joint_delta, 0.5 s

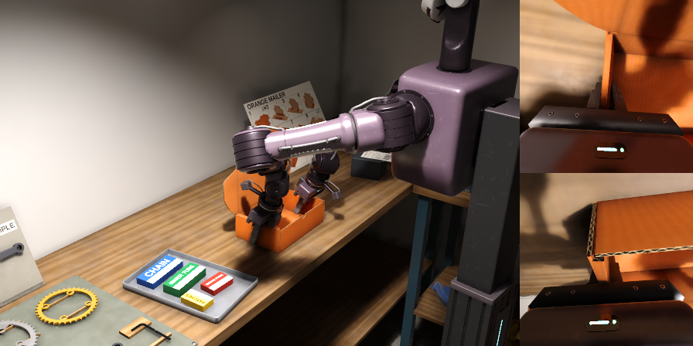R joints 72 19 -105 85 -50 -36 140, 531 -22 869, 43 6 -90, -13 99 0, 9. L joints 75 47 -108 100 -52 -32 145, 495 211 871, 33 5 -94, 15 -99 -1, 17. Torso joints 833. Base. Camera -601 1311 1770, 64 -65 -41, -71 -70 1

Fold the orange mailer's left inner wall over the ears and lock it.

R491504481499537484485491 L501502500501504498498483 B500500500
